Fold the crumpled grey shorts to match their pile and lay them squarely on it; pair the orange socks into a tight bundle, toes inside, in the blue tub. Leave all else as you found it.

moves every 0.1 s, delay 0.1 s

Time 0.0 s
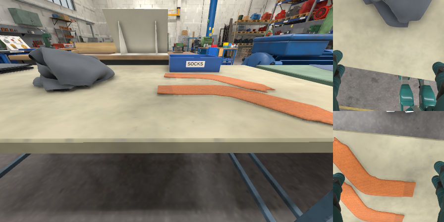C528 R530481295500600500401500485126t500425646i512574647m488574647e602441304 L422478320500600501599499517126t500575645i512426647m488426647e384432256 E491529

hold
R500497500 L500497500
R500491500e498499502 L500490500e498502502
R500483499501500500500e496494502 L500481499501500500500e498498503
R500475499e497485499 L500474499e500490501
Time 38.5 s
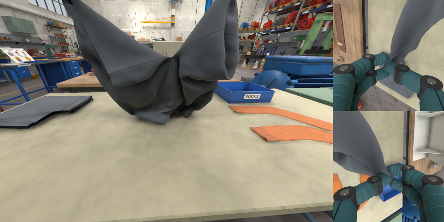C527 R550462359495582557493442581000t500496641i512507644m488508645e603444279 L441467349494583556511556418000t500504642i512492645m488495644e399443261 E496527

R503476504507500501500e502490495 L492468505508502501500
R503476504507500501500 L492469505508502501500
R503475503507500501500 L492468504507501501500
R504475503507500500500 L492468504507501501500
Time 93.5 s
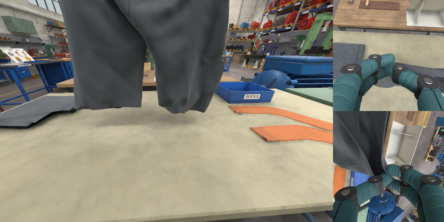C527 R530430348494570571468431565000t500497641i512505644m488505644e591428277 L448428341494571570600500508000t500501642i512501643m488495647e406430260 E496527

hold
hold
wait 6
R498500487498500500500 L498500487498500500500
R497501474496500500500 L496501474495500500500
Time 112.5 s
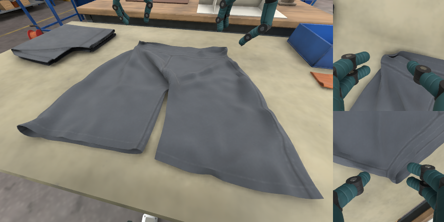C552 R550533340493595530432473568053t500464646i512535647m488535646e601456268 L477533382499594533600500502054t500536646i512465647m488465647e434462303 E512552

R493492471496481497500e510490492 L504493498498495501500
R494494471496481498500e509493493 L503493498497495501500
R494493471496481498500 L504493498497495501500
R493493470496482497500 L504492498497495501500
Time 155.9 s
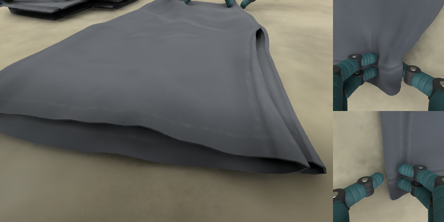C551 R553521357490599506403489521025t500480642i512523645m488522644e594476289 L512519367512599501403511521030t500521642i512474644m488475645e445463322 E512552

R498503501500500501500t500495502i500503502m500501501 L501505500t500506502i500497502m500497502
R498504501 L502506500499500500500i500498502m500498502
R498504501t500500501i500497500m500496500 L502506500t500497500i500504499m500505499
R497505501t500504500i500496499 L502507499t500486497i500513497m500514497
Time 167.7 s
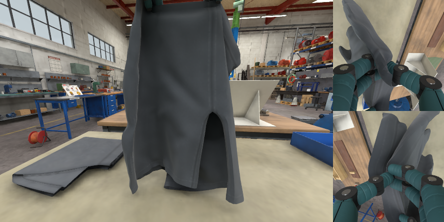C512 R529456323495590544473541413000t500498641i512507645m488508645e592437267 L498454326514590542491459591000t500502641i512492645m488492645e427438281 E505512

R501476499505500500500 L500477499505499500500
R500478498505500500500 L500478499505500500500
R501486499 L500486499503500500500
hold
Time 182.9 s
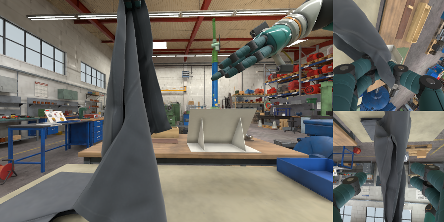C500 R538481324415552511490506401064t500459645i512540647m488540646e625484262 L483431326508574567480435574000t500502641i512492645m488492645e420431268 E500500

R482536505499496514500
R482535505498497515500
R481536506498497515500
R482534505499497513500e482538500
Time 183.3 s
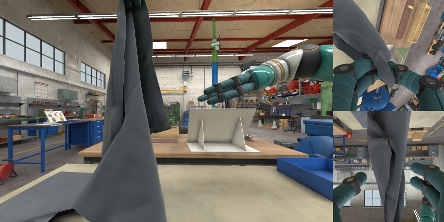C500 R529496326406533505495502400064t500459645i512540647m488540646e621501263 L484431326508574567480435574000t500502641i512492645m488492645e420431268 E500500

R489521503500498508500e489522500
R496507501500499503500e496507500
R500502500
hold
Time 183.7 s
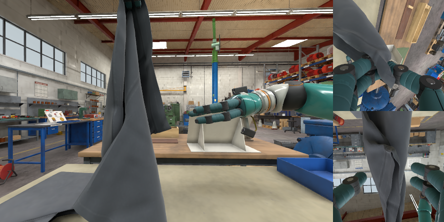C500 R524506327402520502498500400064t500459645i512540647m488540646e616512263 L483432326508574567480435574000t500502641i512492645m488492645e420431268 E500500

hold
hold
hold
hold
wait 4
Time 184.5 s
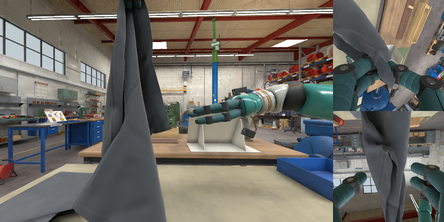C500 R524506327402521502498500400064t500459645i512540647m488540646e616512263 L483431326508574567480435574000t500502641i512492645m488492645e420431268 E500500

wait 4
R490502499t500501500i500499500m500499500
R480504499t500506500i500495500m500495500
R476505499t500502500i500498500m500498500
R476506500t500508499i500494499m500494499
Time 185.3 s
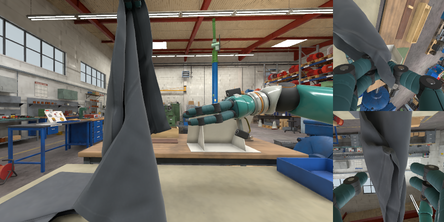C500 R519507327402521501499500400059t500462645i512538647m488538646e615513264 L483431326508574567480435574000t500502641i512492645m488492645e420431268 E500500

R477505499t500499500i500501500m500501500
R477505499i500501500m500501500e490501507
R476505499e490500507
R478505500
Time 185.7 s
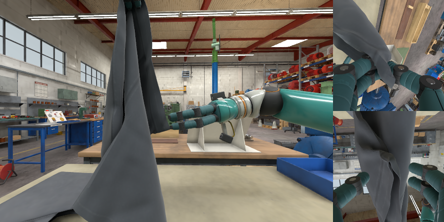C500 R509509327402520501499501400058t500462645i512537646m488537646e610515267 L484431326508574567480435574000t500502641i512492645m488492645e420431268 E500500

R487504500
hold
R500500500
Rt500504500i500496500m500496500
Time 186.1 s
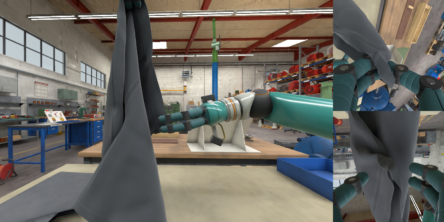C500 R504510327402520501499500400059t500462645i512538646m488538646e607515269 L483432326508574567480435574000t500502641i512492645m488492645e420431268 E500500

Rt500505500i500495500m500495500
Rt500505500
Rt500505500i500495500m500495500
Rt500505500i500495500m500495500
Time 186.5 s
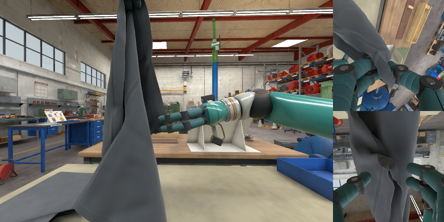C500 R504510327402521502499500400050t500466645i512534646m488534646e607515269 L483432326508574567480435574000t500502641i512492645m488492645e420431268 E500500

Rt500505500i500495500m500495500
Rt500505500i500495500m500495500
Rt500505500i500495500m500495500
Rt500505500i500495500m500495500
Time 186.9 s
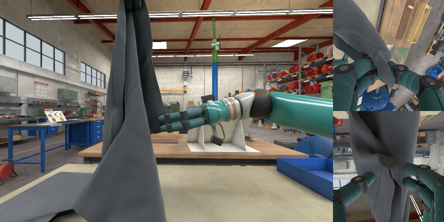C500 R504510327402521502499501400039t500472646i512528647m488528646e607515269 L483432326508574567480435574000t500502641i512492645m488492645e420431268 E500500

Rt500505500i500495500m500495500
Rt500505500i500495500m500495500
Rt500505500i500495500m500496500
Rt500505500i500495500m500496500
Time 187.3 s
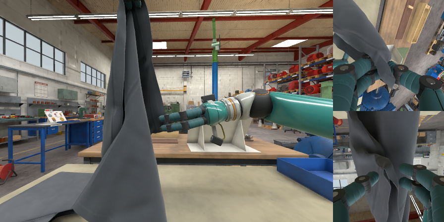C500 R504510327402521502499501400027t500478645i512522647m488522646e607515269 L483432326508574567480435574000t500502641i512492645m488492645e420431268 E500500

Rt500505500i500495500m500496500
Rt500505500i500495500m500496500
Rt500505500i500495500m500496500
Rt500505500i500495500m500496500
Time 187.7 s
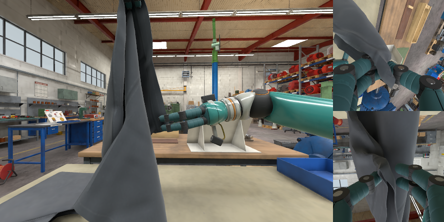C500 R504510327402521502499501400016t500484645i512517647m488518646e607515269 L483432326508574567480435574000t500502641i512492645m488492645e420431268 E500500

Rt500505500i500495500m500496500
Rt500505500i500495500m500496500
Rt500505500i500495500m500495500
Rt500505500i500495500
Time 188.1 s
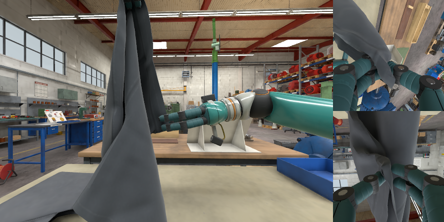C500 R504510327402521502499501400006t500490646i512511647m488514646e607515269 L483432326508574567480435574000t500502641i512492645m488492645e420431268 E500500

Rt500505500i500495500m500495500
Rt500505500i500495500m500495500
Rt500506500i500494500m500495500
Rt500506499i500493499m500494500
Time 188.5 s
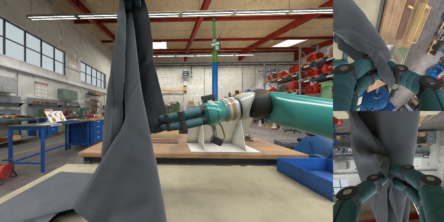C500 R504510327402521502499501400000t500493647i512509648m488509647e607515269 L483432326508574567480435574000t500502641i512492645m488492645e420431268 E500500

Rt500502498i500491498m500494499
Rt500502498i500495498m500492499
Rm500492499
Rt500517492i500488494m500490495
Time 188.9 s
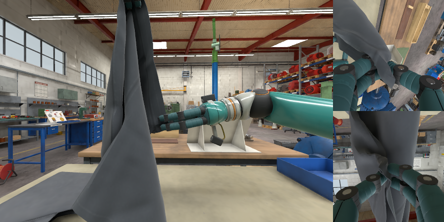C500 R504510327402521502499501400000t500491647i512506648m488506648e607515269 L483432326508574567480435574000t500502641i512492645m488492645e420431268 E500500

Rt500528485i500479489m500482490
Rt500536477i500473484m500476484
hold
hold
Rm500476486
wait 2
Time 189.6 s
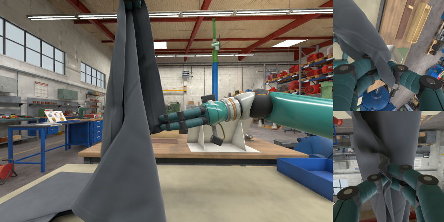C500 R504510327402521502499501400000t500493647i512506648m488505647e607515269 L483432326508574567480435574000t500502641i512492645m488492645e420431268 E500500

hold
hold
R507495498499501498500 L500499499
R515490497499501497500 L500500498500500499500
R518487497500501496500
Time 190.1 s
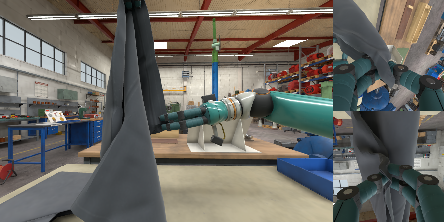C500 R505510326402522502498500400000t500493647i512506648m488505647e608514269 L483432326508574567480436574000t500502641i512492645m488492645e421431268 E500500

R518488497500501496500 L500500498499500499500
R518488498499501496500 L500500498
R517488498499501496500 L500501498499500499500
R517487497500501496500e513483496
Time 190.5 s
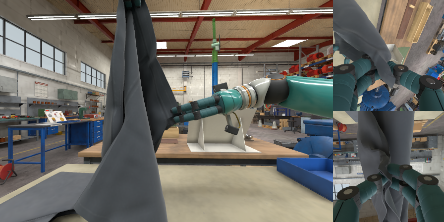C500 R513505326404527504496499400000t500493647i512506648m488505647e613509267 L484432325509574566479436574000t500502641i512492645m488492645e420432268 E500500

R517487498500501496500e513483495 L500500498499500499500
R518488498499501496500e511484495
R517489497499501496500 L500500498
R517488497499501496500 L500500498499500499500
